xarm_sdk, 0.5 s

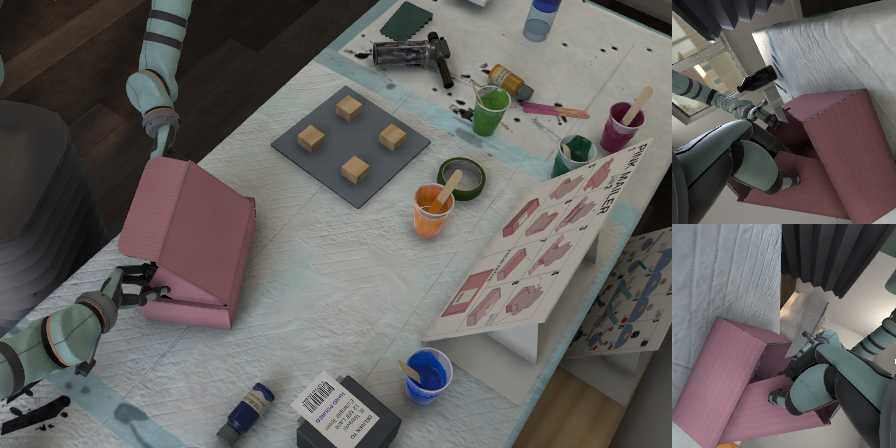R 419 -142 111, 77 46 -44, -54 84 -6, 0, tips 13 32 104, 18 43 105, 4 42 104. L 411 60 111, 86 -36 -36, 36 93 -5, 4, tips 10 -27 105, 18 -44 105, 4 -44 103. Base. Camera 740 -642 1089, -6 57 -82, 98 17 5
right.set_servo_cartesian([419.0, -142.4, 111.4, -172.7, 63.5, -141.0])
right.set_gripper_position(0)
right.move_thumb(12.5, 31.7, 104.1)
right.move_index(17.9, 43.5, 105.2)
right.move_middle(4.4, 41.9, 103.8)
left.set_servo_cartesian([410.9, 60.3, 110.6, -171.5, 68.7, 166.6])
left.set_gripper_position(44)
left.move_thumb(10.4, -27.1, 104.7)
left.move_index(17.9, -44.2, 105.2)
left.move_middle(3.7, -43.6, 103.0)
base.move(0.0, 0.0, 0.0)

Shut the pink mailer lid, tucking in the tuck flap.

right.set_servo_cartesian([417.2, -139.4, 110.2, -173.6, 63.2, -140.1])
right.move_thumb(17.8, 66.5, 84.3)
right.move_index(14.8, 19.2, 91.3)
right.move_middle(3.9, 40.4, 103.1)
left.set_servo_cartesian([411.8, 60.3, 110.2, -171.3, 68.7, 166.4])
left.set_gripper_position(441)
left.move_thumb(13.6, -8.1, 103.3)
left.move_index(17.9, -64.5, 105.0)
left.move_middle(3.6, -63.2, 105.1)
base.move(0.0, -0.2, 0.0)
